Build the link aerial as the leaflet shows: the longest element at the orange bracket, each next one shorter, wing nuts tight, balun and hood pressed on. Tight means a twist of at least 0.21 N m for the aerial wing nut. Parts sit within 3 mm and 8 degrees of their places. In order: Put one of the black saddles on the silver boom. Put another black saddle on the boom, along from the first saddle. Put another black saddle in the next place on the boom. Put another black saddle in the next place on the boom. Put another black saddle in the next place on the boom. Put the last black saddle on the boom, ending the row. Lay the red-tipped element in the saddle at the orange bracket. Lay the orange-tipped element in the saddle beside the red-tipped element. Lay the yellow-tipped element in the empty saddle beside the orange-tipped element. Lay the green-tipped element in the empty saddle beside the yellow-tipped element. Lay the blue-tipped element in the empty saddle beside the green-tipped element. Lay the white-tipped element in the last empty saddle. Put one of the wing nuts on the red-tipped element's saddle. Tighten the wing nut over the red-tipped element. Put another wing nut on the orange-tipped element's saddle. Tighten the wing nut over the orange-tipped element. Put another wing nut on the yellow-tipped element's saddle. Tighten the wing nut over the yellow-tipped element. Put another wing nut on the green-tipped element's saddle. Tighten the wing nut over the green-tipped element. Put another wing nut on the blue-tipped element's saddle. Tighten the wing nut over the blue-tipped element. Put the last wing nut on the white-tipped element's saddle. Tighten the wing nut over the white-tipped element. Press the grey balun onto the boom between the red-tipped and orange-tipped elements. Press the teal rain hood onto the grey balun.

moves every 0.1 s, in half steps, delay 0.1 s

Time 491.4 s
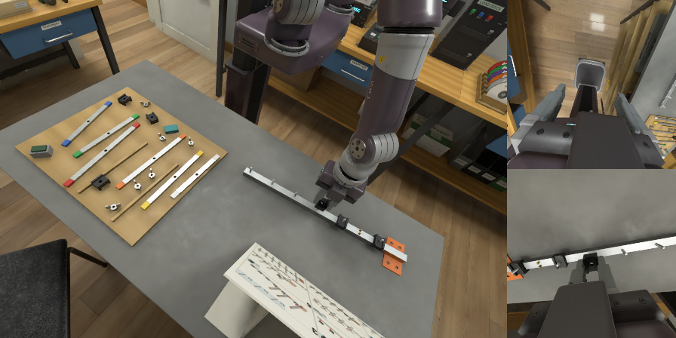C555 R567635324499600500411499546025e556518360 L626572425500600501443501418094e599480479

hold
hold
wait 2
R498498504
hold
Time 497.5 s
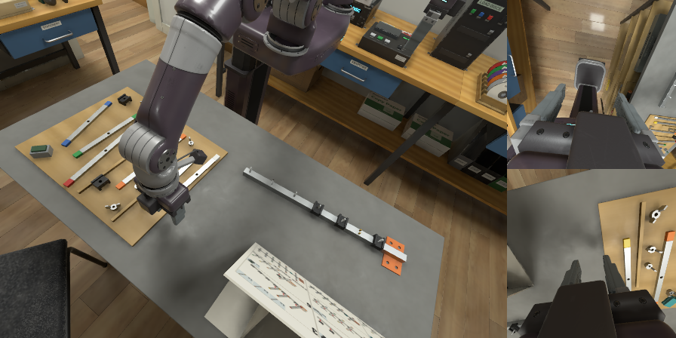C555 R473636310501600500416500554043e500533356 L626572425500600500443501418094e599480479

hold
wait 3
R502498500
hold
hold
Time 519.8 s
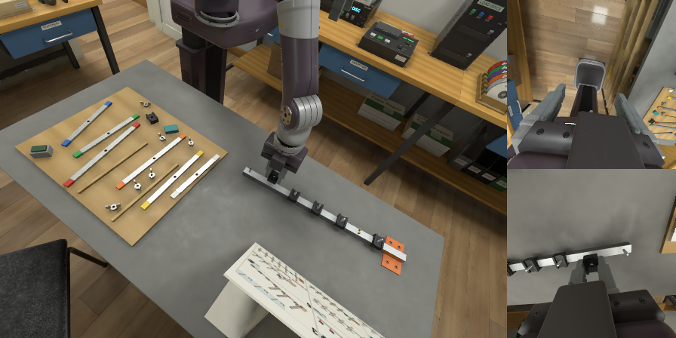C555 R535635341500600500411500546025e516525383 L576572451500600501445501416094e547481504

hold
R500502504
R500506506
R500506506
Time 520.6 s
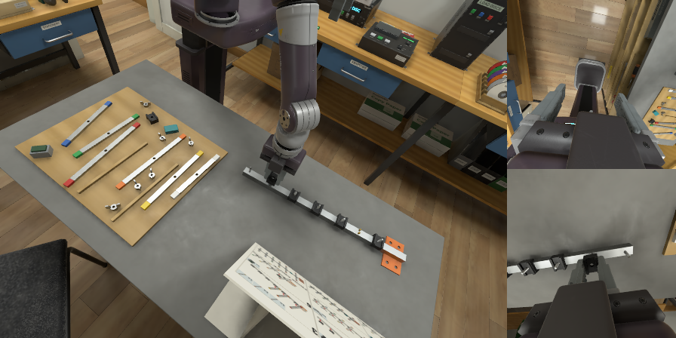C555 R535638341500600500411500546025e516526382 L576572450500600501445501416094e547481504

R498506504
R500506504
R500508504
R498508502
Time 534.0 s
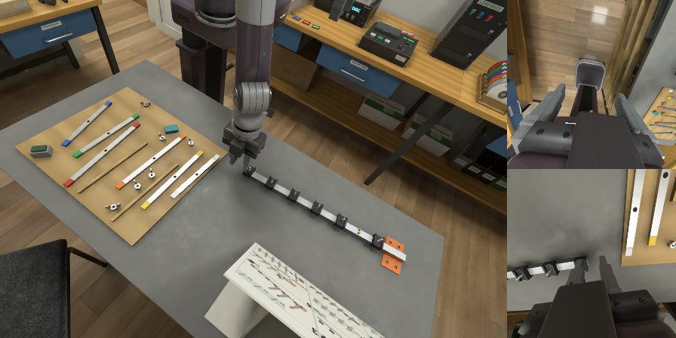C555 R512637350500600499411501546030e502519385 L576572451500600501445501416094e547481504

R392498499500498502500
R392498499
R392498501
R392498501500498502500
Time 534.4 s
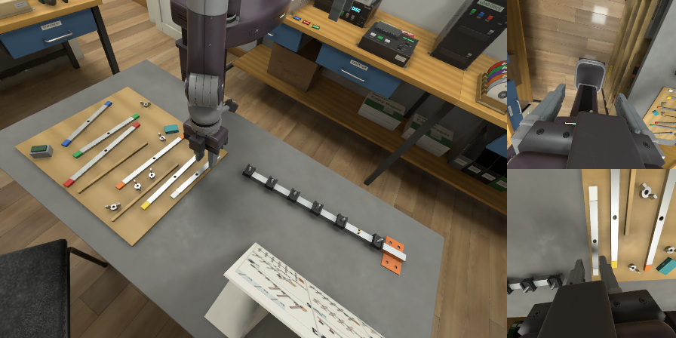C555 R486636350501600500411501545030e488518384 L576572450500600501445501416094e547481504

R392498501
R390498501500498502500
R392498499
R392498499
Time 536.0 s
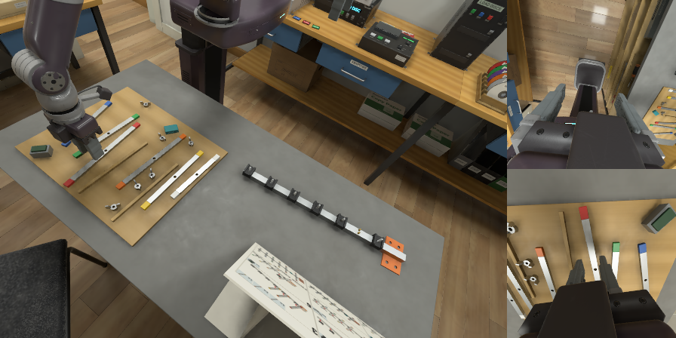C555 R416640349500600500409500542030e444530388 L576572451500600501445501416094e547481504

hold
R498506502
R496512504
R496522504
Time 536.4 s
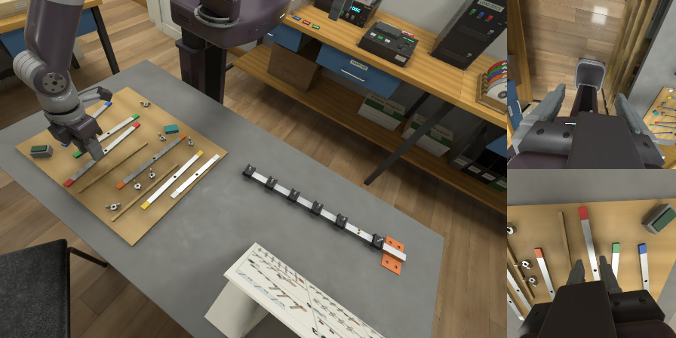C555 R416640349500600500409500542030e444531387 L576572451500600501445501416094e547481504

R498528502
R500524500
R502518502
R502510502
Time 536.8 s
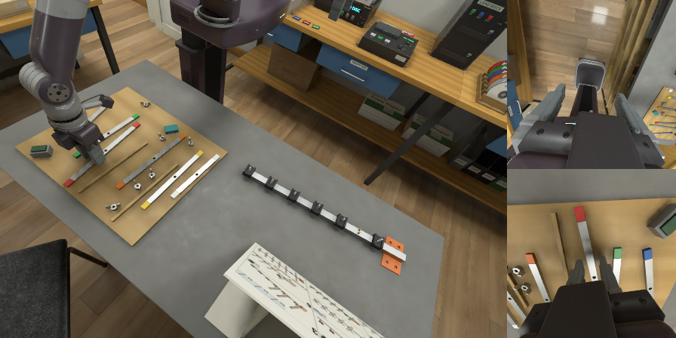C555 R415646349500600500409500542030e443535386 L576572451500600501445501416094e547481504

R502506502
hold
hold
R500496502500500500470
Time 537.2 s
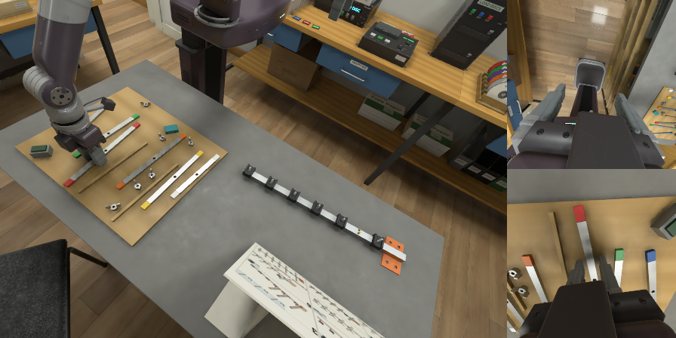C555 R415648349500600500409500542030e443537386 L576572451500600501445501416094e547481504

hold
hold
hold
R502496500
R502480502
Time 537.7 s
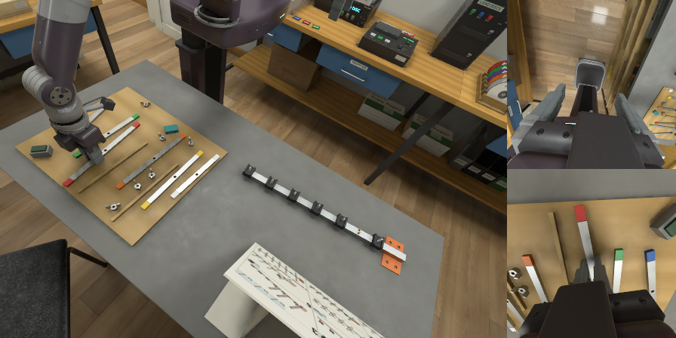C555 R415648349500600500409500542013e443537386 L576572451500600501445501416094e547481504

R504462502
R518444499
R538434497
R569450494500500498500
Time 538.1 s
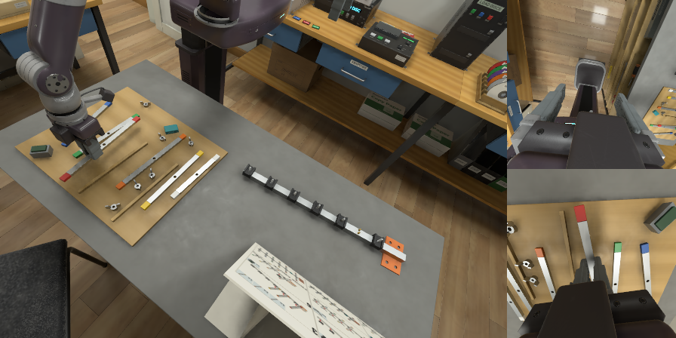C555 R417640349499600500409500542013e445531387 L576572451500600501445501416094e547481504

R593472490
R601488486
R603496487
R605498487500502498500
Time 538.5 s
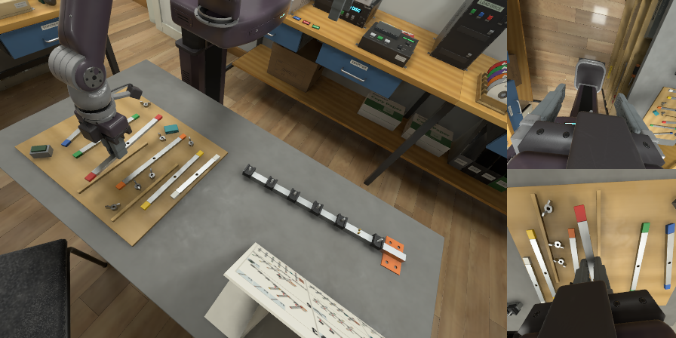C555 R437633346499600499409500542013e456522387 L576572451500600501445501416094e547481504

R605498489
R605498489
R607498489
R605498487500502498500
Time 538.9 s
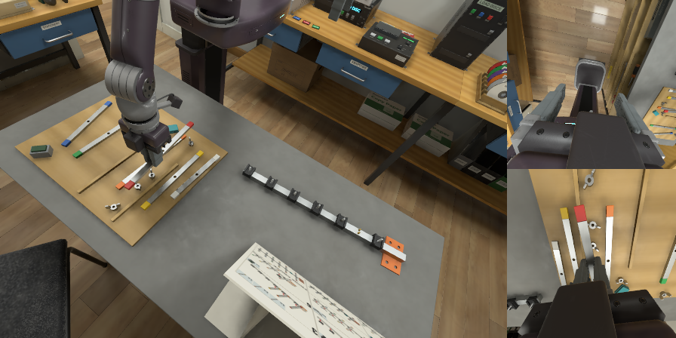C555 R460633343499600500410500543013e469519384 L576572451500600501445501416094e547481504

R605498489
R605498489
R603498488
R603498488
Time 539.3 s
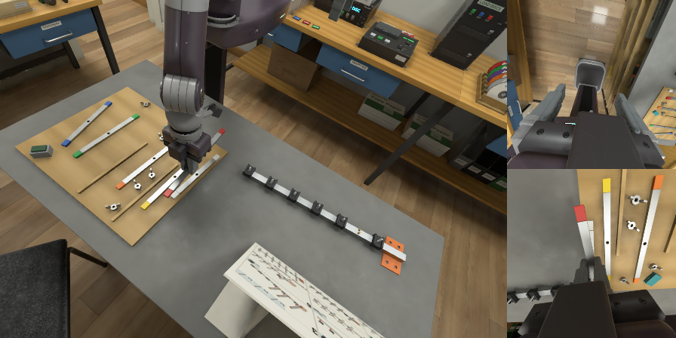C555 R482633340499600500410499544013e483519382 L576572450500600501445501416094e547481504

R605498489500502498500
R605498489
R605498489
R605498489
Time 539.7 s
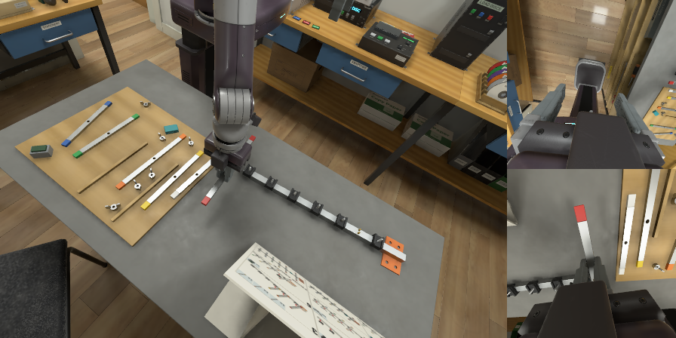C555 R505633336499600500410499545013e496521381 L576572450500600501445501416094e547481504

R603498488
R603496488500502498500
R605496489
R603498490
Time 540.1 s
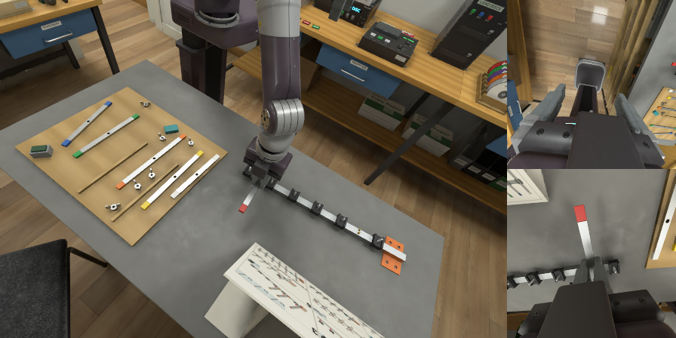C555 R527633333499600500411499545013e509526380 L576572450500600501445501416094e547481504

R599498490
R585498491
R569498494
R548498496
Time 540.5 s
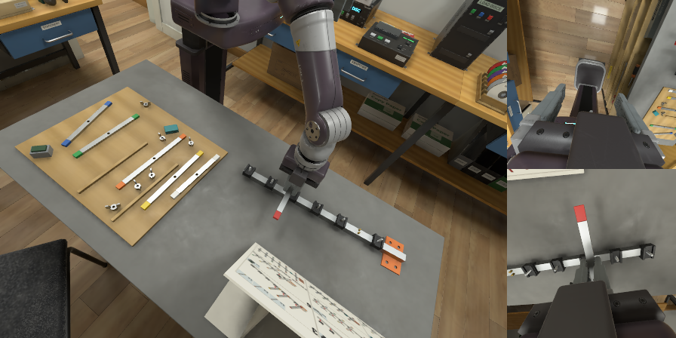C555 R547633330499600500411499546013e520533380 L576572450500600501445501416094e547481504

R530496498
R516496501
R506496502500500498500
R500498504
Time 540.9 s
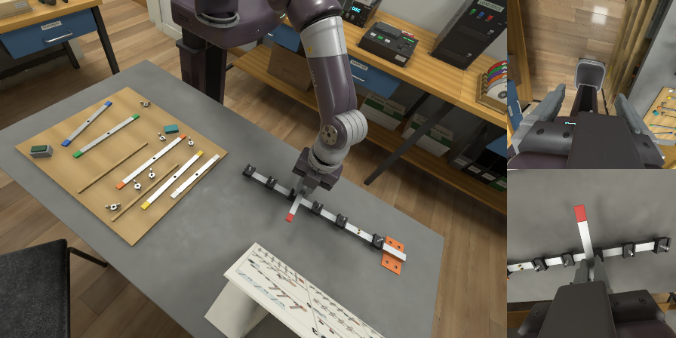C555 R553633330499600500411500546013e524537380 L576572450500600501445501416094e547481505

hold
hold
B506500500
B517500500
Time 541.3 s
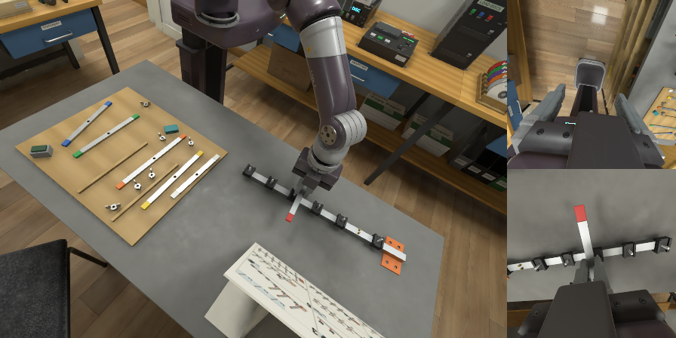C555 R553633330500600500411500546013e524537380 L576572450500600501445501416094e547481504

B528500500
B539500500
B548500500
B553500500
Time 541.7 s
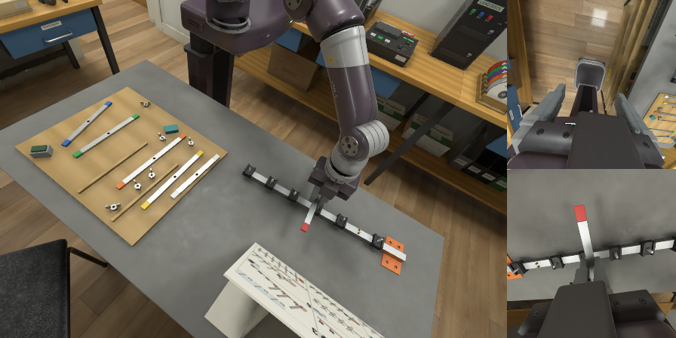C555 R564633322500600500411500546013e533537374 L587572443501600500445501416094e557481498

B557500500
B558500500
B556499500
B553499500
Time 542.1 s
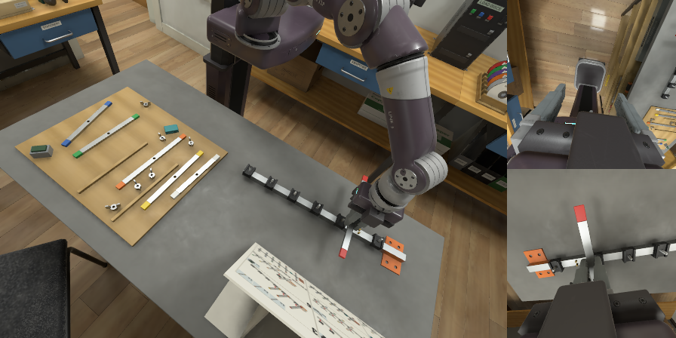C555 R583633310500600500411500546013e554537361 L606573431500600501445501416094e577481485

B546500500
B538500500
B527500500
B516500500
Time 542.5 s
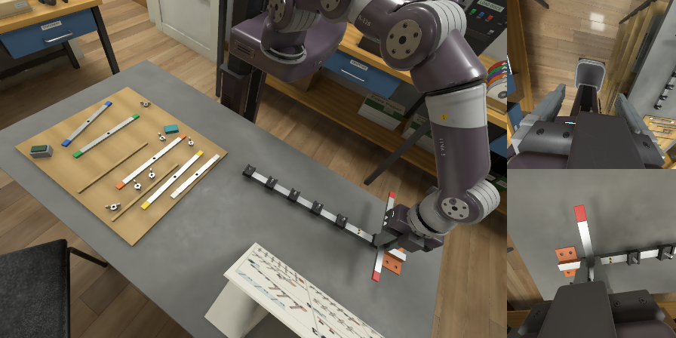C555 R602634298500600500411500546013e571537350 L625573419500600501445501416094e594481474

hold
hold
hold
hold
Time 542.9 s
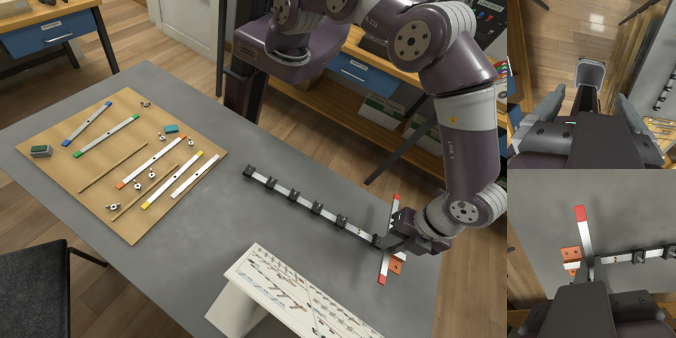C555 R603633297500600500411500546013e574536348 L626572418500600501445501416094e597481472

hold
hold
hold
hold
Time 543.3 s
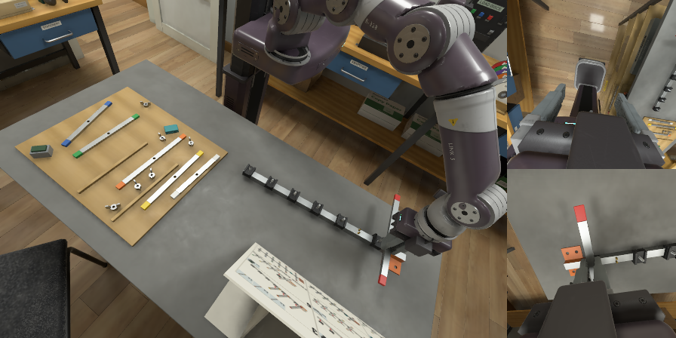C555 R603633297500600500411500546013e574537347 L627573418500600501445501416094e598481472

hold
hold
R502506502
R502512502
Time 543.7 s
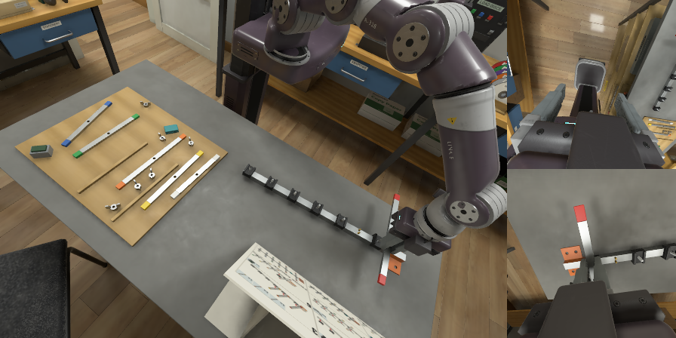C555 R603633297500600500411500546013e574537348 L626572418500600501445501416094e597481472

R500514502
R500512502
R500508502
hold
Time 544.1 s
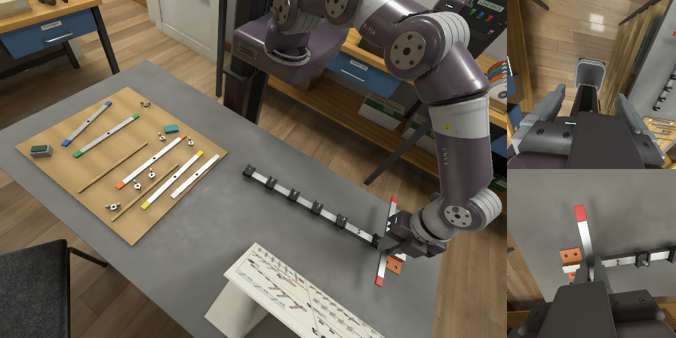C555 R603637297500600500411500546013e575540347 L626572418500600501445501416094e597481472

R498500504
R498498504
hold
hold
hold
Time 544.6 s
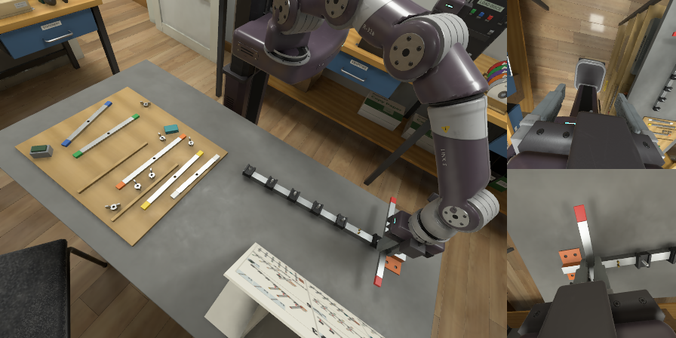C555 R603637297500600500411500546013e575540347 L626572418500600501445501416094e597481472

R496498502
R492500499
R490500497500502500500
R494504500
R498506502
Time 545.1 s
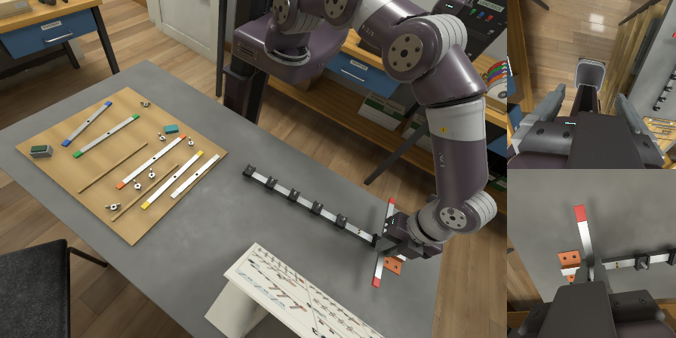C555 R602638296500600500411500546013e574541346 L626572418500600501445501416094e597481472

R500508502
R500508502
R500508504
R500508504
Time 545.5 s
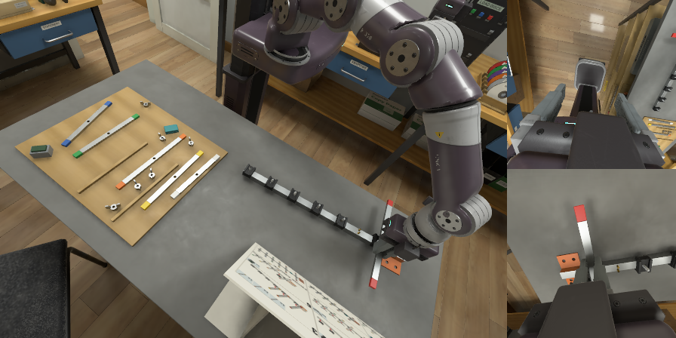C555 R602640296500600500411500546013e574542346 L626572418500600501445501416094e597481472

R500506502
R500506502
R498506502
R498506504
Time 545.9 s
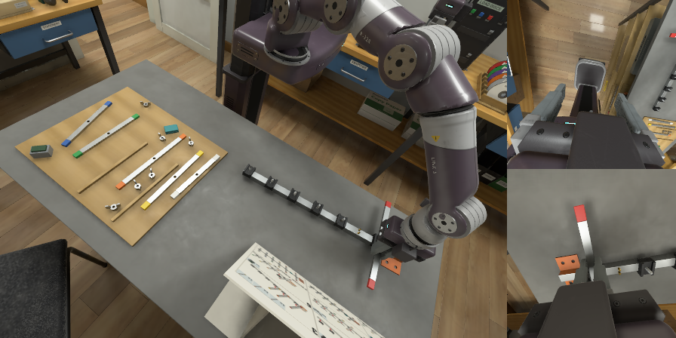C555 R602642296500600500411500546013e574544346 L626572418500600501445501416094e597481472

hold
hold
R500500504500500500515
hold
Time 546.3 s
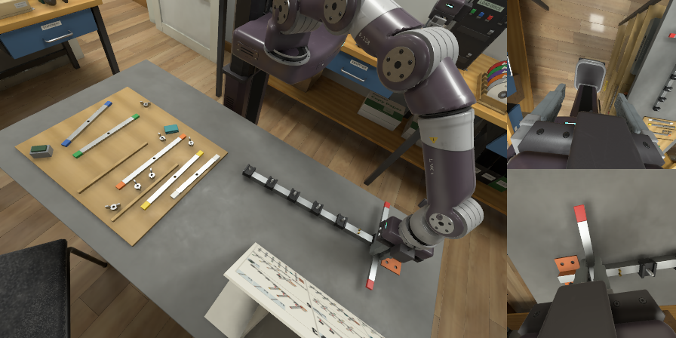C555 R602643296500600500411500546013e574545345 L626572418500600501445501416094e597481472

hold
hold
R500486502
R500470502
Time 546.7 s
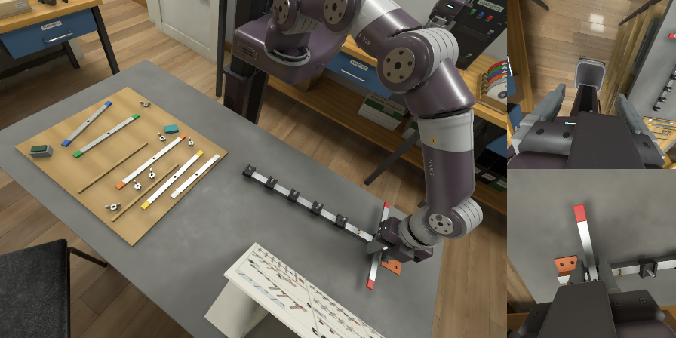C555 R602644296500600500411500546028e574545346 L626572418500600501445501416094e597481472

R477462508
R442468517500500500503
R414480525
R399490530500502500500
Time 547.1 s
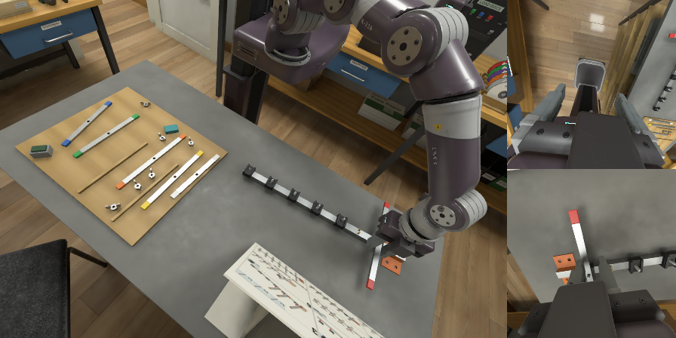C555 R596638298500600500411500546031e571536347 L626572418500600501445501416094e597481472

R395496531500502502500
R395498531500502502500
R395498531500502502500
R393498531500502502500
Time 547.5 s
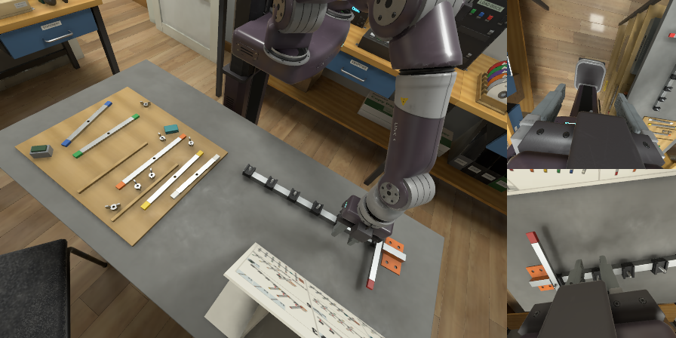C555 R574637304501600500412501547031e559526348 L626572418500600501445501416094e598481472

R393498531
R393498529500502502500
R393498529
R393498531502504502500
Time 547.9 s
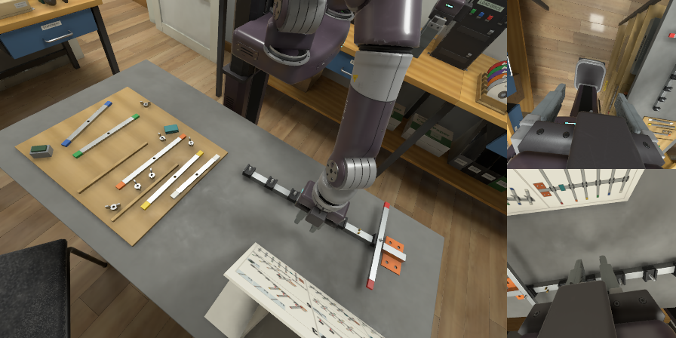C555 R551636311501600499412501548031e546520349 L626572418500600501445501416094e598481472

R395498531
R393498531
R393498529500502502500
R393498531
